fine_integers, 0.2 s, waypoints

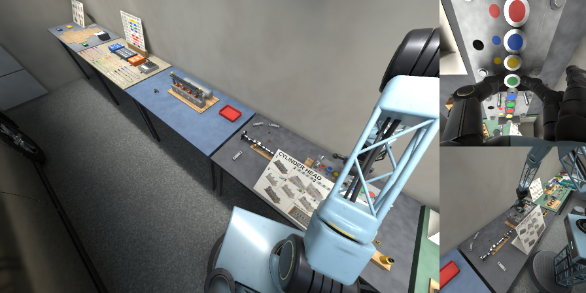R 593 -290 128, 5 -20 -98, 93 -35 12, 30, tips 0 -29 175, 30 110 168, 0 25 177, -30 110 168. Base. Camera 8 228 938, 54 20 -82, 35 -94 0
59309,-29044,12779,24301,16711,-1050,3014,0,-2864,17526,3034,11016,16823,0,2480,17736,-3034,11028,16815,0,0,0

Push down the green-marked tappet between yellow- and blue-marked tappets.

59318,-29051,12798,24297,16709,-1045,1561,0,-2451,17423,3034,10216,17323,0,1827,17598,-3034,10228,17315,-8,0,0
